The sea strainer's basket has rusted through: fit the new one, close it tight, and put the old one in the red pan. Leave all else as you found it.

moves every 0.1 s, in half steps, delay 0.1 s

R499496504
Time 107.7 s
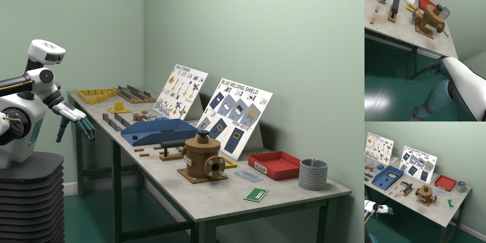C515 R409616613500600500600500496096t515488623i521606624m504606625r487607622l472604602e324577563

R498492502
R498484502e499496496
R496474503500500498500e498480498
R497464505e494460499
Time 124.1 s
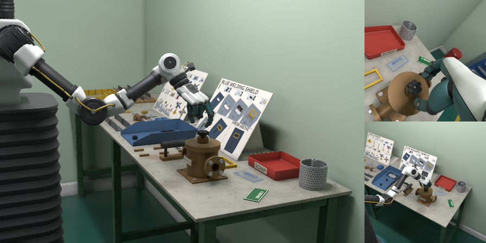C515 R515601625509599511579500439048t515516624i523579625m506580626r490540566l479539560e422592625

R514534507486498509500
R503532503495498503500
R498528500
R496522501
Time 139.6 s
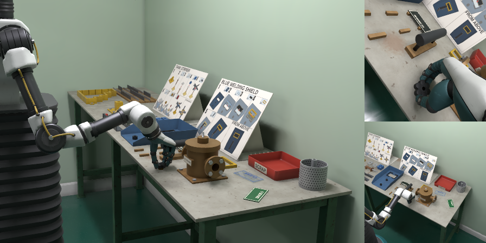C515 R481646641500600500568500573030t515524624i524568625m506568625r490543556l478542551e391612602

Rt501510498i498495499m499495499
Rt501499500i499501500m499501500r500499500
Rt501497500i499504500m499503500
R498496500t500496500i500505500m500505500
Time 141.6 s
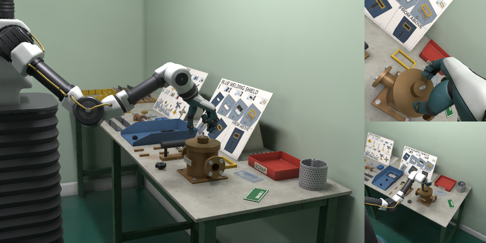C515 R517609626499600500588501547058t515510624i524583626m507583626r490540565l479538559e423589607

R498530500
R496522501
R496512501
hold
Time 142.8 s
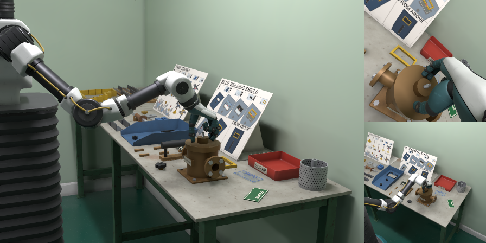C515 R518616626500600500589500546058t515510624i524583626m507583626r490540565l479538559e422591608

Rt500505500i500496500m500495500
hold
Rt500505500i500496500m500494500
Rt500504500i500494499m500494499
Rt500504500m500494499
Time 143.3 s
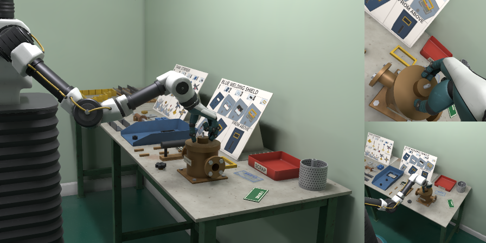C515 R518615626500600500589500546051t515514624i524580626m506579626r490540565l479538559e422591608

Rt500504500i500494500m500494500
Rt500504500i500496500m500496500
Rt500504500i500496500m500496500
Rt500504500i500495500m500501500
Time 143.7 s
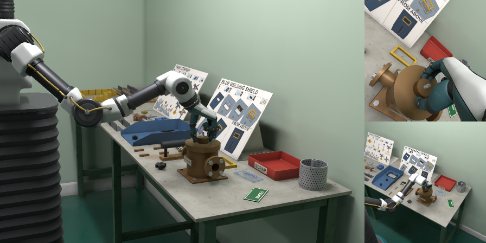C515 R518616626500600500589500546039t515519624i524573625m506572625r490540565l479538559e422591608

Rt500504500m500501500
Rt500504500i500501500
Rt501513497i499494498m500492498r500500499l500501500
Rt502527492i498486496m499485495r500500497l500501498
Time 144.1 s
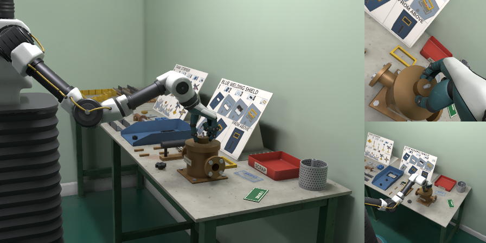C515 R518615626500600500589500546035t515522625i524571626m507573625r490540565l479538559e422591608

Rt503532489i498482495m499483494l501500497
Rt502525492i498486496m499487495r500500497l501500497
Rt503526492i498485497m500486496r500500497l501501498
R496492501l500500498
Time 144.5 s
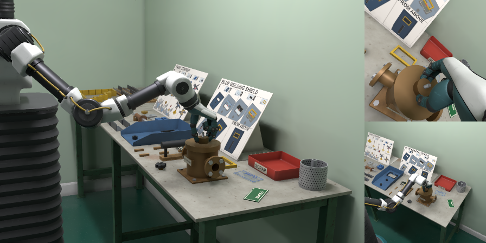C515 R518616626500600500589500546031t514524624i524570625m506570625r491540562l479539556e422591608

R496490501t504528491i498484496m500485495r500500497l500500498
R496488501t503526492i498485496m500486495l500500498
R496484501t504530490i498483495m499484494r500501497l500501498
R497480503t504534487i498481494m499483493l500501498
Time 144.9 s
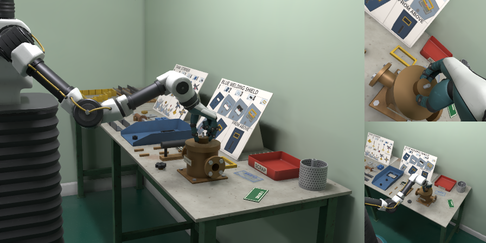C515 R518615626500600500589500546031t515524624i524570626m506570625r491540559l479540554e421591608

R498476502t505537485i497480493m499481492r499501498l500501498
R498472502r499501499
R496468501i497479493r499501499l500501499
R496464501r500502499
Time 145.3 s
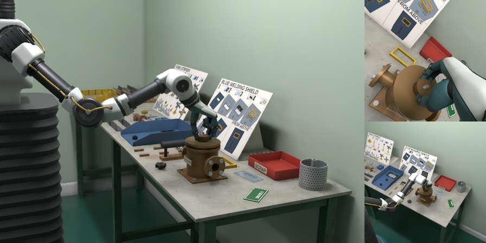C515 R518613626500600500589500546030t516524624i524569625m505569625r490541557l478541552e422591608

R496448501
R497438503
R496428501
R496430499
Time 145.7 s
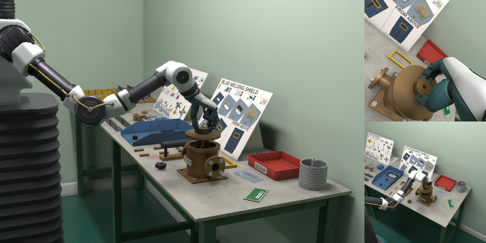C515 R518605626500600500589500546030t515524624i525569626m505569625r490543556l478541551e424589608

R496434484
R497448468500504500500
R497470443500506500500
R495490425500510500500
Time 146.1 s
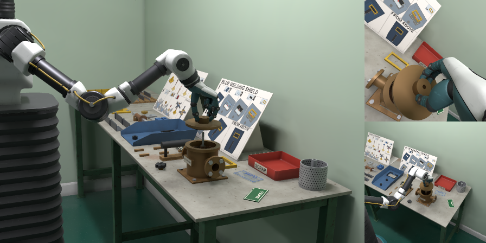C515 R518596622500600500590500545030t516524624i525569626m505569625r490543556l478541551e426584606

R492506412500510500500
R493508409500510500500
R494510411500510500500
R494516413500510498500
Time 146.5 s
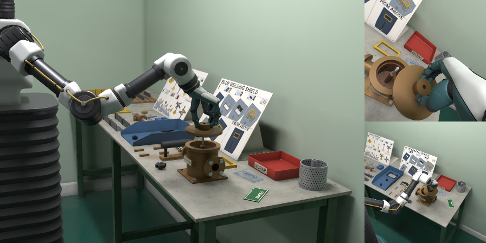C515 R518598605500600500592500539030t516524624i525569626m505569625r490543556l478541551e424583593

R494528419500510498500
R493542426500510500500
R494556440500508500500
R495568452500506500500t503537485i496479493m500483493
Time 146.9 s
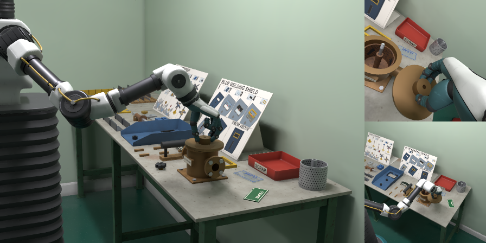C515 R517607589500600500595500532030t516524624i525569626m505569625r490543556l478541551e419581583

R495576470500504498500
R496578482
R494578493
R496570499
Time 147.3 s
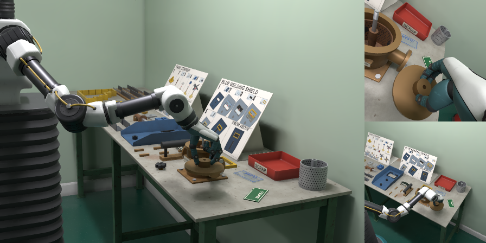C515 R518624583500600500595500530030t515524624i524569626m505569625r490543556l478541551e415584581

R496560501
R497548503
R497532503
R497522503
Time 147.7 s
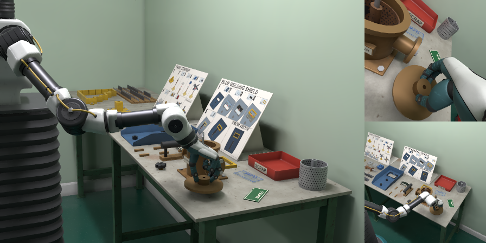C515 R517636583500600500595500530030t515524624i524569626m505569625r490543556l478541551e415588585

R496514501
R496508501
R496500501
Rt502537485
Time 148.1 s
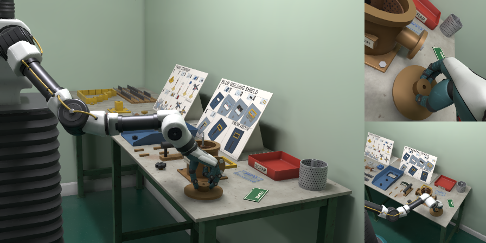C515 R517642583500600500595500530030t515524624i524569626m505569625r490543556l478541551e415589587

hold
hold
R496498501500502500500t501520494i499489497m501491497
Rt501500500i500500501m500499500
Rt500498500i500502500m500502500
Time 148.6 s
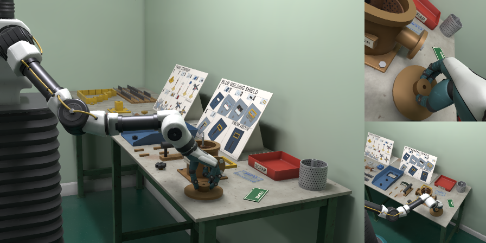C515 R518642583501600500595499530030t515524624i524569626m505569625r490543556l478541551e415589587

R495494503500498502500t500496500i499504500m499504500
R495476503t500490499i499510499m500510499r500499502l500499501
R497452503t500489499i500511499m501512499r500497503l500499504
R497426507t500494500i500506500m501507500r500498506l500499503
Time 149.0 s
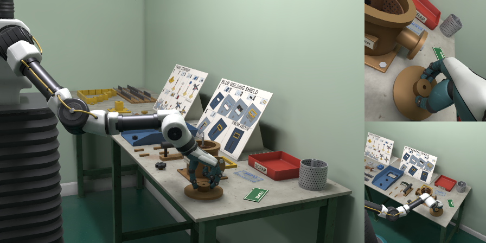C515 R517641583500600500595500530040t515519624i523574626m505574625r490542556l478541551e416588587

R496414517t500499500i500501500m501501500r500499504l501499506
R496410538i500498500r500500503
R497414560t500502500m500498500r500500502
R500426582r500500502l500500502
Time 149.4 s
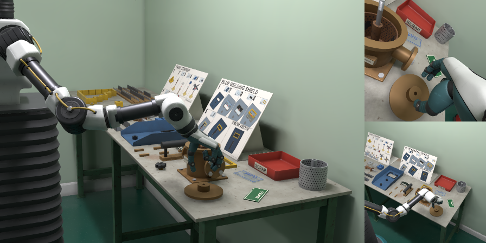C515 R517628585500600500595500530053t515513624i523581625m506581625r490540562l479540556e415587584

R500436597r500500502
R501442604r500500502
R499444603r500500502
R501444602
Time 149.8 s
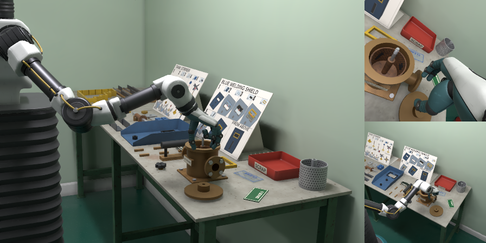C515 R518614603500600500595500530050t515514624i523579625m506579625r490540564l478540559e418588592

R500446597
R500454582
R497464560
R497478533
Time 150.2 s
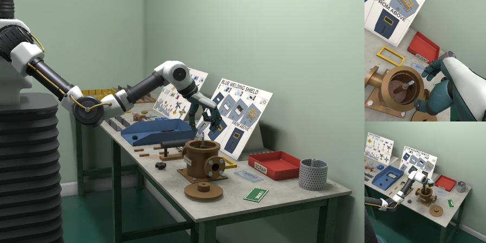C515 R518604622500600500595500530050t515514624i523579625m506579625r490540566l479540559e423589607

hold
hold
hold
hold
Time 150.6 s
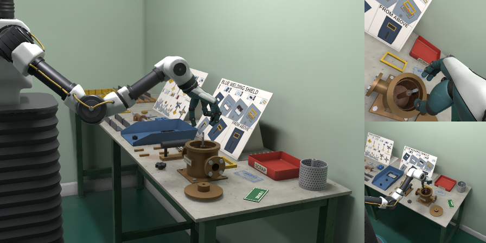C515 R518602626500600500595500530050t515514624i523579625m506579625r490540566l479540559e424588611

R497510503t500505500i500495500m500495500
R497526503
R496544501i500495500m500495500
R498552500t500504500i500495500m500496500
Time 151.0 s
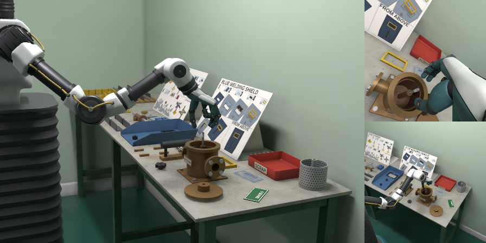C515 R518604626500600500595500530044t515517624i523576625m506576625r490540566l479540559e423589611

R498562500
R498562500t500502500i500499500m500499500
R496554501t501513498i500494499m500494498r500500498l500500499
R496538501t500504500i500498500m500498500r499500500l500499500
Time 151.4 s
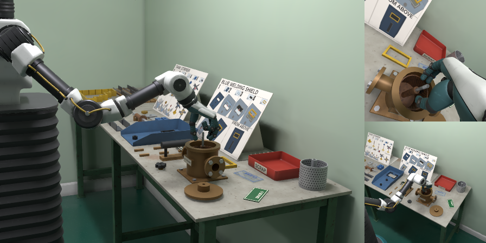C515 R518616626500600500595500530036t515521624i523572625m506572625r490540566l479540559e420593611

R496528501t501512498i499493499m500493499r500500498l500500498
R498522500t499494501i500503500m500503501r500500501l501500501
R498512502
Ri501505501r500500502
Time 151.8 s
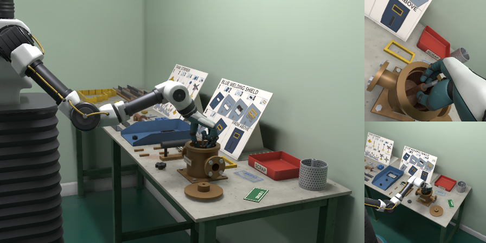C515 R518624626500600500595500530022t516530623i523567625m506567624r490540564l478539558e418595611

R496496501
R496496501
hold
Rt500505500i500495500m500496500
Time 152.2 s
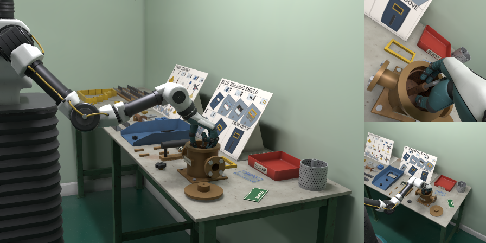C515 R518624626500600500595500530034t515522624i524572626m506571625r490540566l479539560e418595611

hold
Rt500505500i500494500m500496500
Rt500504500i500494500m500496500
Rt500504500i500494500m500496500
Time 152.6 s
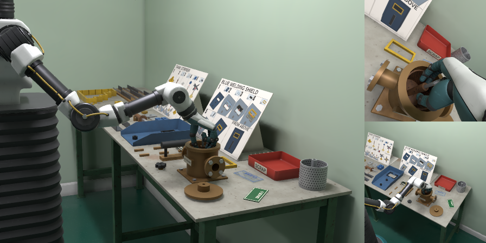C515 R518624626500600500595500530026t515527624i524567626m506567625r490540566l479539560e418595611

Rt500504500i500494500m500496500
Rt500504500i500494500m500496500
Rt500504500i500494500m500496500
Rt500504500i500499499m500496500
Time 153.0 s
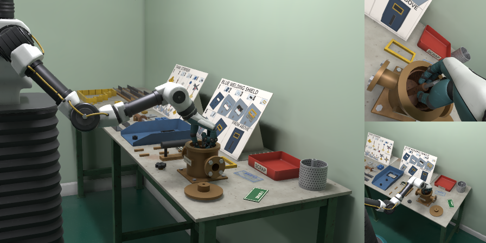C515 R518624626500600500595500530014t515532624i524560626m506562625r490540566l479539560e418595611

Rt500499500m500496500
Rt500501500i499498499m501500500
Rt501507498i499493499m500498499r500500499l500500499
Rt501513496i498491498m500496497r500500497l500500497
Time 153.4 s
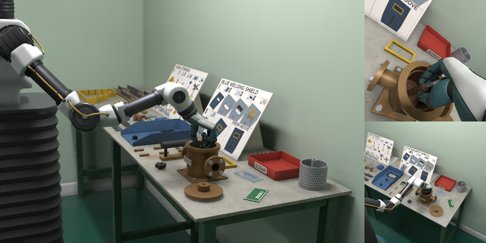C515 R518624626500600500595500530013t515532625i524559625m507560625r490540566l479539560e418595611

Rt501511497i499493498
R498486500t501512497i498493498m500495498r500500497
R498468500r500500497l501500498
R498446500t501512496i498492497l501501498
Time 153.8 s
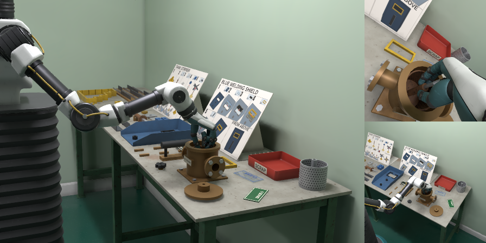C515 R518624626500600500595500530010t515534624i524557626m507560625r490540563l479539557e418595611

R496430501t501513495i499491497m499493497r500500497l501501498
R498424500t502515495r500500497l500500498
R498424500t502516495i498491497m499492497l500500498
R498426500m500493497r500501497l500500498
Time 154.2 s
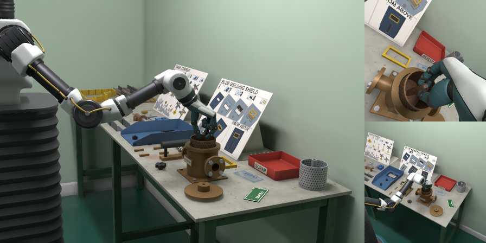C515 R518612626500600500595500530008t514535624i525557626m506559625r490540559l479540554e421592611

R496426501t503515495l500501498
R497426503
R497426503
R498426500i498490496r499501499l500501499
